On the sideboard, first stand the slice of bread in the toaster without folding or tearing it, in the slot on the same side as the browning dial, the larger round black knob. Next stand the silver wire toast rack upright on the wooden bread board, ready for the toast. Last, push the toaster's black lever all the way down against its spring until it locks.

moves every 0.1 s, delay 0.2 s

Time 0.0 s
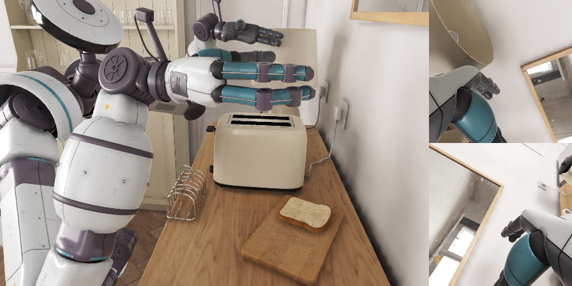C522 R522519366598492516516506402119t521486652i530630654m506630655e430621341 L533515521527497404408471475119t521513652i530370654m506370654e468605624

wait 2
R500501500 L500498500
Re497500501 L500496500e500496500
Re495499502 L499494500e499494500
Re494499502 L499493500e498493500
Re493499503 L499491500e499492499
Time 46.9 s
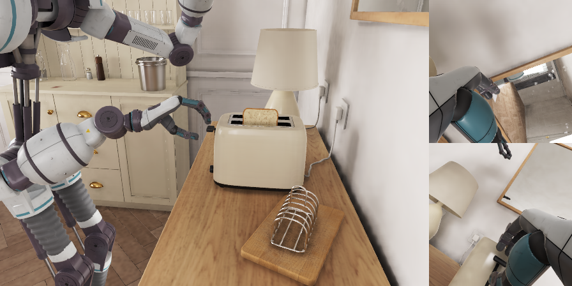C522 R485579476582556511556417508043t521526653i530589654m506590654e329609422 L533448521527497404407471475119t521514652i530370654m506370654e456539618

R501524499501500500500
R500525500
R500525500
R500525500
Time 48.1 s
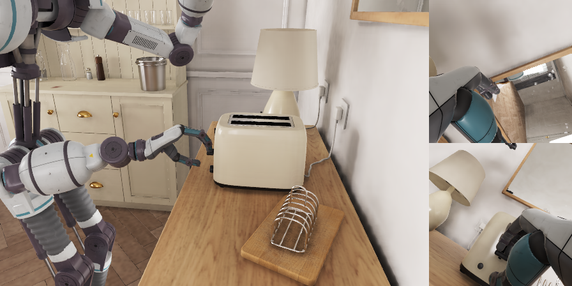C522 R486601475582556512555417507043t521526653i530590654m506590654e319606436 L533448521527497404407471475119t521514652i530370654m506370654e456539618

R487481502e493497487
R477476503e484493489
R471476504
R467477505
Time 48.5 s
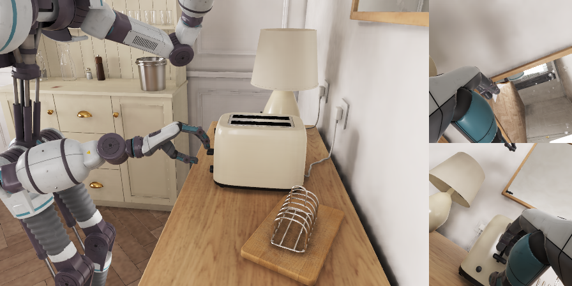C522 R483598476582556511555417507042t521526653i530589654m506589654e318606433 L534449521527497404407471475119t521514652i530370654m506370654e456539618

R469479504
R481487503
R494495501
hold
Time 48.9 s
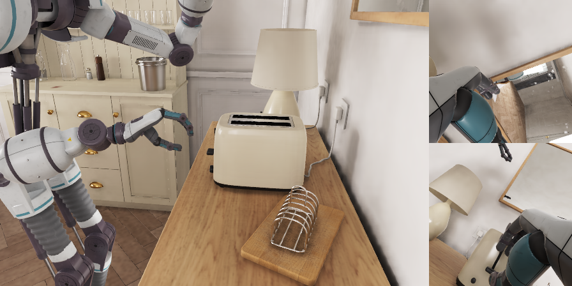C522 R470588477582556511556417507042t521526653i530589654m506589654e307601432 L533448521527497404407471475119t521514652i530370654m506370654e456539618

hold
hold
hold
hold
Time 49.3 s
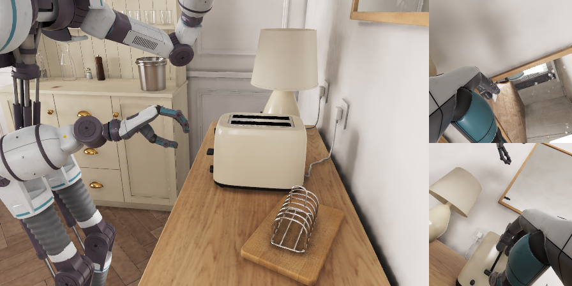C522 R469587477582556511556417507042t521526653i530589654m506589654e305600432 L534448521527497404407471475119t521514652i530370654m506370654e456539618

hold
hold
hold
hold
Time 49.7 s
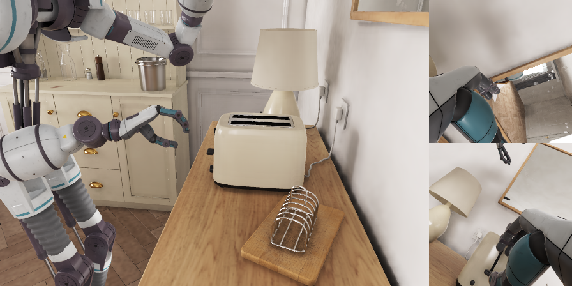C522 R469586477582556511556417507042t521526653i530589654m506589654e305600432 L533448521527497404407471475119t521514652i530370654m506370654e456539618

hold
hold
hold
hold
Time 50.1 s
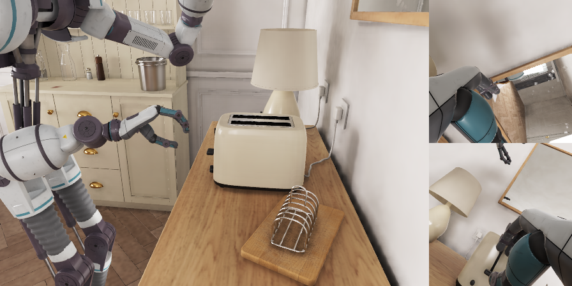C522 R469586478582556511556417507042t521526653i530589654m506589654e305600432 L533448521527497404407471475119t521514652i530370654m506370654e456539618

hold
hold
hold
hold
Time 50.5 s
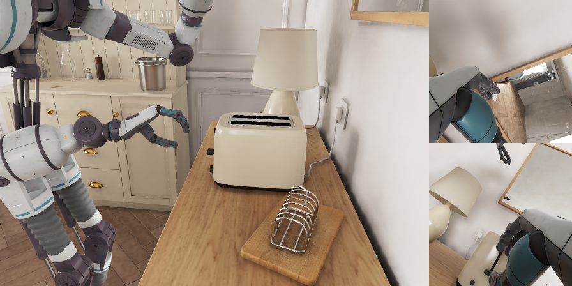C522 R469587477582556511556417507042t521526653i530589654m506589654e305600432 L533448521527497404407471475119t521514652i530370654m506370654e456539618

done
